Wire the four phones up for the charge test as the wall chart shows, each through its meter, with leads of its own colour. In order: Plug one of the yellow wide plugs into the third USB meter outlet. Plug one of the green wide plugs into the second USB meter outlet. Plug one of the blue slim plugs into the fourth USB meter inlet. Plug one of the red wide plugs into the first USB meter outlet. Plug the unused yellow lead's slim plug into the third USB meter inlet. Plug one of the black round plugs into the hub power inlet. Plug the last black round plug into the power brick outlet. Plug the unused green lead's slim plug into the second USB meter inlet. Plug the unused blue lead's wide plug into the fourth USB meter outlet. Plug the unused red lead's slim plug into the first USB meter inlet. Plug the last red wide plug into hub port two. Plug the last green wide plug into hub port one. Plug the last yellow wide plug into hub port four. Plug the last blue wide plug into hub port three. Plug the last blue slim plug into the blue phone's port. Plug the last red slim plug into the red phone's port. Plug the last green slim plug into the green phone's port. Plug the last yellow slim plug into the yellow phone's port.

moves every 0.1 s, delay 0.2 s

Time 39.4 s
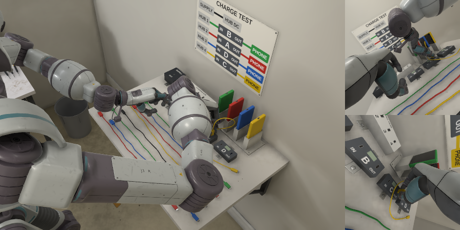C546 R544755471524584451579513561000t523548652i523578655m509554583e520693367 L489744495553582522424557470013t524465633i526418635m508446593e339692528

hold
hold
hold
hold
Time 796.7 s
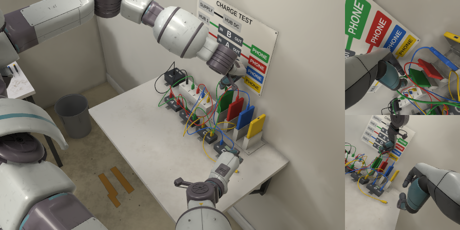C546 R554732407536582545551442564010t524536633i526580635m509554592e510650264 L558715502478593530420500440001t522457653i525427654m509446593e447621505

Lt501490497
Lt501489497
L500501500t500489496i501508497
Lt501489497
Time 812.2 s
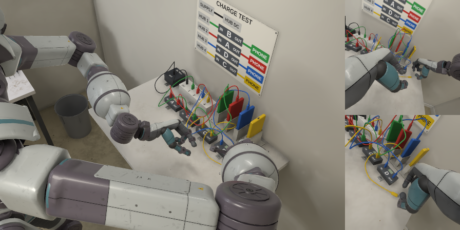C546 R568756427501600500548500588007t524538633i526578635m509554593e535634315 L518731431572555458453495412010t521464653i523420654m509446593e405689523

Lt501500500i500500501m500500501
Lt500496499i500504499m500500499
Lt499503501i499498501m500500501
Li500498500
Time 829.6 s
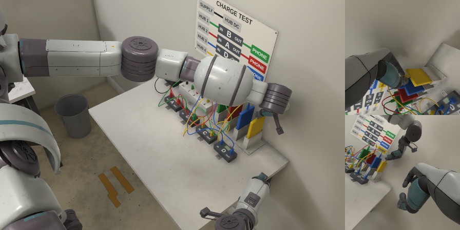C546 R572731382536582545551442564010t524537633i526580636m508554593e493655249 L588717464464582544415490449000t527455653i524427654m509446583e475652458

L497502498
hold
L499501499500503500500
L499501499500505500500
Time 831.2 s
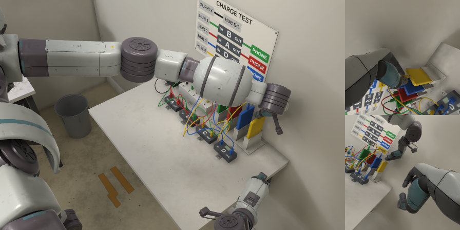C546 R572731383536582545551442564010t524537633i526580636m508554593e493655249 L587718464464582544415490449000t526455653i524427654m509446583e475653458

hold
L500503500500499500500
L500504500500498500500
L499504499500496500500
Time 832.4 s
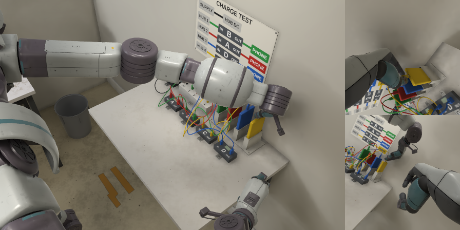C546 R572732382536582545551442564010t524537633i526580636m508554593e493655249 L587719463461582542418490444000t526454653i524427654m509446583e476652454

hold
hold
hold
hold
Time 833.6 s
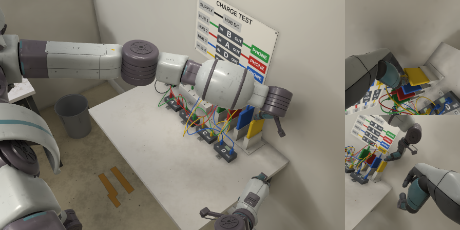C546 R572731382536582545551442564010t524537633i526580636m508554593e493655249 L587720463461582542418490444000t527456654i524425655m509446582e476653454

hold
Lt500502500m500500501
Lt497502500m500500505
Lt495502500m500500506
L500500500m500500506
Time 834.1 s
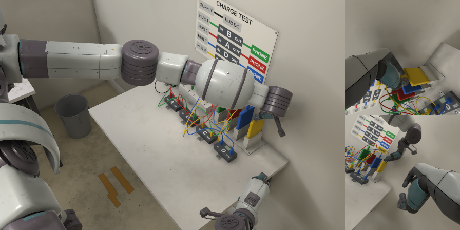C546 R572731382536582545551442564010t524537633i526580636m508554593e493655249 L587720463461582542418490444003t528459654i524424655m509446583e476653454

L500499500t497501500m500499505
L500498500m500500503
L499496502498499497500m500500503
L498493504495497491500t499500500
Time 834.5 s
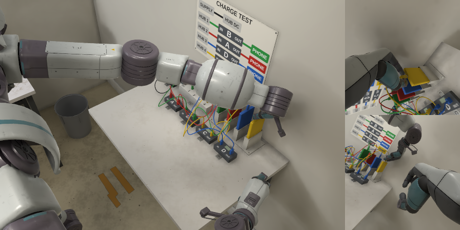C546 R572731382536582545551442564010t524537633i526580636m508554593e493655249 L587719463461582542418490444005t523460654i524423655m509446591e476653454

L496490506493496487500
L495489507492496485500
L496492506493497488500
L498496503496498494500
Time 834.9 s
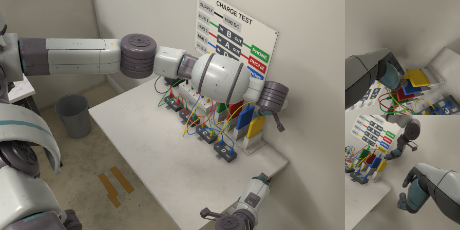C546 R572731382536582545551442564010t524537633i526580636m508554593e493655249 L587717464469588537419495442005t522461654i524423655m509446593e473652465

hold
hold
hold
hold
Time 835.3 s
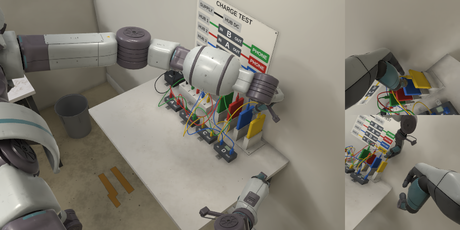C546 R572731382536582545551442564010t524537633i526580636m508554593e493655249 L586715465478593530420501440005t522461654i524423655m509446593e469653474

hold
hold
hold
hold
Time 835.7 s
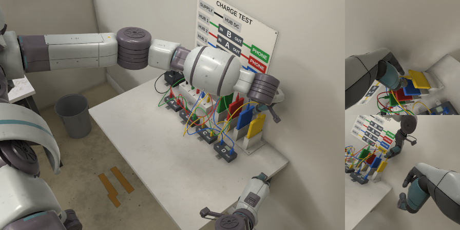C546 R572731383536582545551442564010t524537633i526580636m508554593e493655249 L586715465478593530420501440005t522461654i524423655m509446593e469653474

hold
hold
hold
L500500497
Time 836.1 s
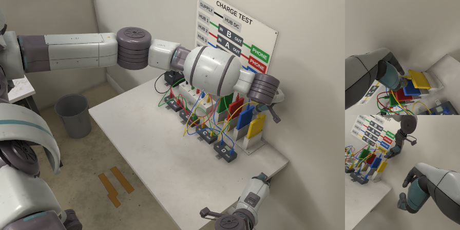C546 R572731382536582545551442564010t524537633i526580636m508554593e493655249 L586715465478593530420500440005t522461654i524423655m509446593e469653474

L500500495499500500500
L500500495
hold
hold
hold
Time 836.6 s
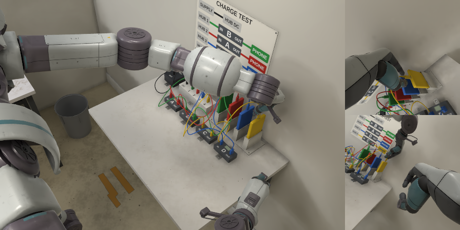C546 R572731382536582545551442564010t524537633i526580636m508554593e493655249 L586715464478593530420500440005t522461654i524423655m509446593e469653474

hold
Lt502490498i503508498
hold
Lt501490498i502508498
Lt501491498i502508497
Lt501491498
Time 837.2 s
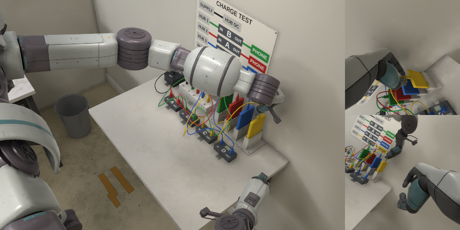C546 R572731382536582545551442564010t524537633i526580636m508554593e493655249 L586715464478593530420500440000t523453652i526429654m509446593e469653474

Lt501490497
Lt501489497
hold
Lt500491497
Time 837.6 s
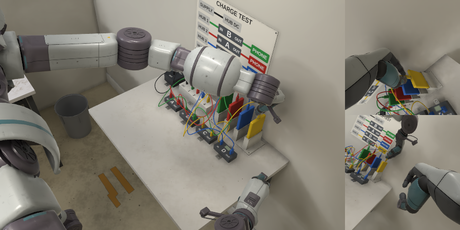C546 R572731382536582545551442564010t524537633i526580636m508554593e493655249 L586715464478593530420500440000t524451652i528429653m509446593e469653474

hold
hold
Lt497513501i496494502
Lt497516501i495493502
Lt497516501i495492502
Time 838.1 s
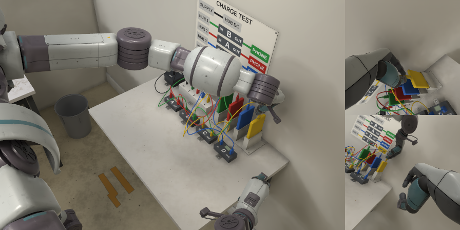C546 R572731382536582545551442564010t524537633i526580636m508554593e493655249 L586715464478593530420500440000t524450652i528428654m509446593e470653474

Lt499504500i498498500
Lt500497500i500501499
hold
L500500501i500501500
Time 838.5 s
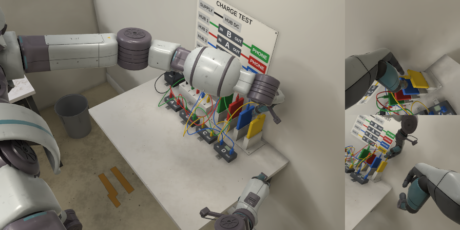C546 R572731382536582545551442564010t524537633i526580636m508554593e493655249 L586715464478593530420500440010t521464653i523422655m509446593e470653474

L500500503
hold
hold
hold
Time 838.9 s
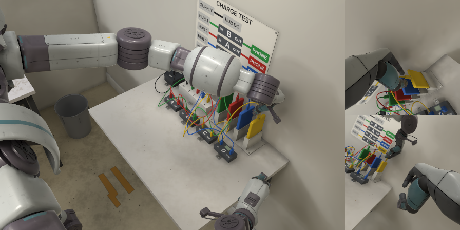C546 R572731382536582545551442564010t524537633i526580636m508554593e493655249 L586715464478593530420500440006t521461653i523423655m509446593e469653474

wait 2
Lt502491499i503508498
hold
Lt502491499i502508498
Lt502491498i502508497
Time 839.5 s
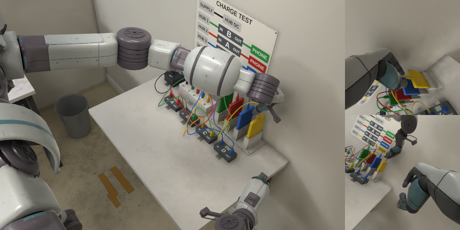C546 R572731382536582545551442564010t524537633i526580636m508554593e493655249 L586715464478593530420500440003t521459653i524425655m509446593e469653474

Lt502490497
Lt503488496i502508497
Lt502488496
hold
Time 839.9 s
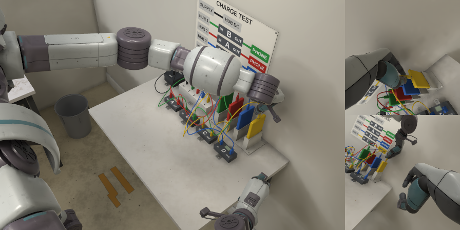C546 R572731382536582545551442564010t524537633i526580636m508554593e493655249 L586715464478593530420500440000t523451652i527431653m509446593e469653474

Li501508497
hold
hold
L500501500500502501500
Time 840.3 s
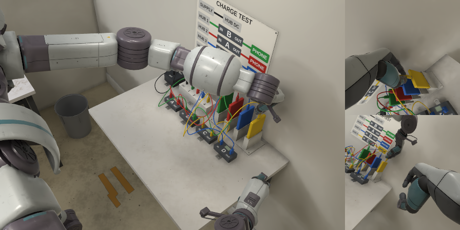C546 R572731382536582545551442564010t524537633i526580636m508554593e493655249 L586715465478593530420500440000t524450652i528430653m509446593e469653474

L500502500500503501500
L499503500500501500500
L498504500500498500500
L498505500500502500500e498499504
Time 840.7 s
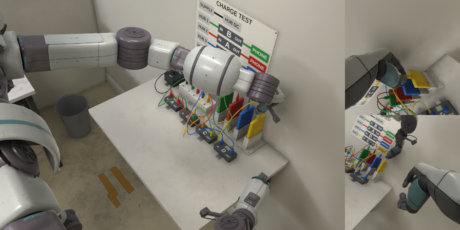C546 R572731382536582545551442564010t524537633i526580636m508554593e493655249 L586715465478593530419500442000t524450652i529430653m509446593e469653475

L499506499500507500500e496499510
L499508500500504501500e497502507
L499510500499499501500e501505498
L500511499499497501500
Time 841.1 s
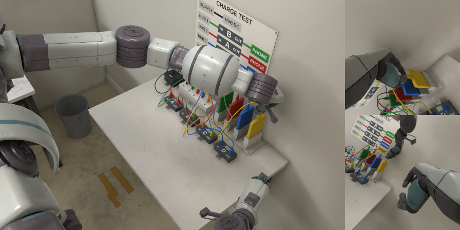C546 R572731382536582545551442564010t524537633i526580636m508554593e493655249 L586715464480593532417501444000t524450652i529430653m509446593e468653477

L500509499i500506498
L499509499t502490497
hold
hold
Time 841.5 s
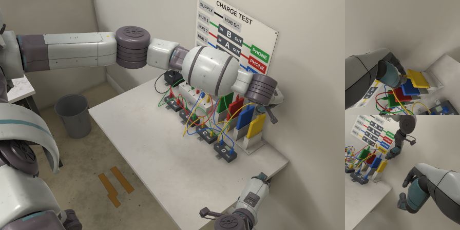C546 R572732382536582545551442564010t524537633i526580636m508554593e493655249 L586716464479593531418500443000t524449652i529429653m509446593e469653476

hold
hold
L500506500t498513501i496497501
L500504500t497519502i494491502m499499500
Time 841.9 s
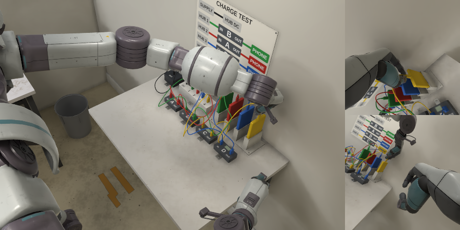C546 R571732382536582545551442564010t524537633i526580636m508554593e493655249 L586716464479593531418501443000t524448652i529429653m509446593e469653476

L500503500t497524501i494485502
Lt499513500i494486500
L500497500t500503500i498494500
Lt501498500i500501499
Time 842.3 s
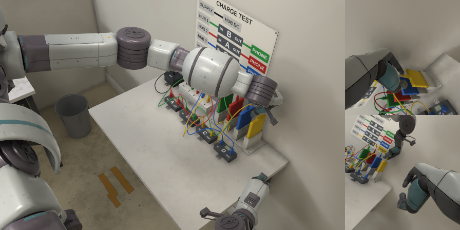C546 R572732382536582545551442564010t524537633i526580636m508554593e493655249 L586717464479593530418500443017t520469653i523417655m508445593e469654476

hold
L500501500i500502500
hold
L500499500
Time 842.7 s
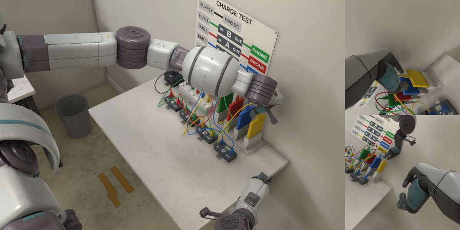C546 R572731382536582545551442564010t524537633i526580636m508554593e493655249 L586716464479593531418500443018t521469653i523415654m508445593e469654476

L501492497
L503484494
L506473487
L504466481
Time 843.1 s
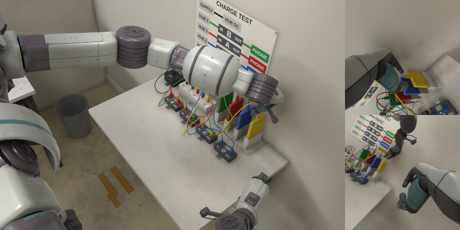C546 R572731382536582545551442564010t524537633i526580636m508554593e493655249 L586714464479593530418500443018t521469653i522415655m508445593e469653476

L492468473497500498500e500486506
L476477469495499496500e491494522
L462490471492499495500e484506534
L456496473491499494500e480513536
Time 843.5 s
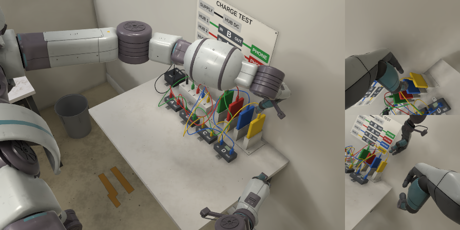C546 R572731382536582545551442564010t524537633i526580636m508554593e493655249 L585702454481594528418500443018t521469653i522415655m508445593e470647474

L453500474490498494500e478518535
L453501472490498495500e478519530
L454501472490498495500e479520525
L454501472490499495500e480520522
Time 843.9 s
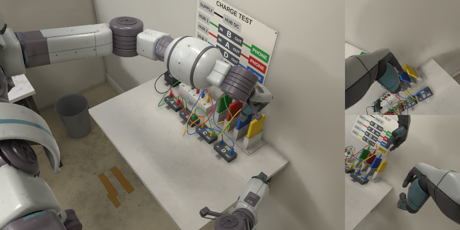C546 R572731383536582545551442564010t524537633i526580636m508554593e493655249 L568699443490598517419502442018t521469653i522415655m508445593e463651489

L456501474490499495500e481520518
L461502478491499496500e484519513
L476502486e491511507
hold
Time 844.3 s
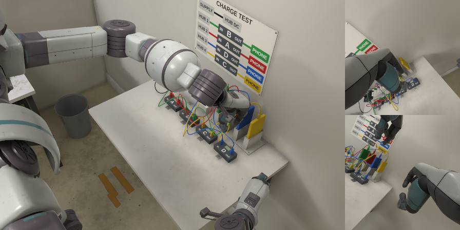C546 R572731382536582545551442564010t524537633i526580636m508554593e493655249 L549700430500600502420501440018t521469653i522415655m508445593e453661500

L500502499
hold
hold
hold
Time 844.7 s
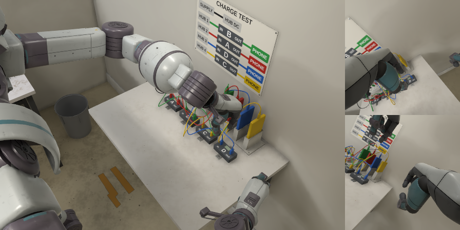C546 R572731382536582545551442564010t524537633i526580636m508554593e493655249 L547700428500600501420500440018t521469653i522415655m508445593e452662500

hold
hold
hold
hold
hold
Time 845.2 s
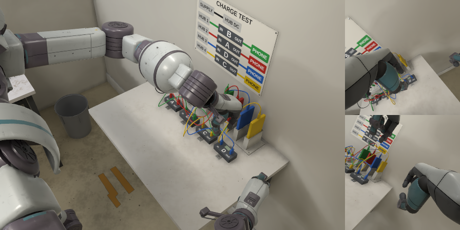C546 R572731382536582545551442564010t524537633i526580636m508554593e493655249 L546700428499600501420500440018t521469653i522415655m508445593e452662500

L500501500
hold
hold
hold
R488492504497499502500t500497500i499502500 L489501509500501499500t500502500i500498499
